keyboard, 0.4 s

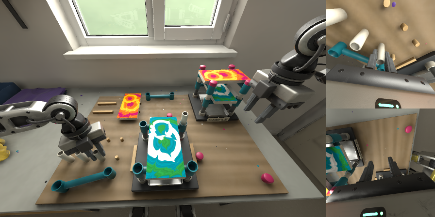R 288 255 234, 0 100 0, 14 0 -99, 42. L -240 405 164, 11 98 -18, 85 0 53, 21. Base. Head -2 45. Camera 464, 0 71 71, 100 0 0

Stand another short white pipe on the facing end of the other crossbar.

L> d3 r36 x21
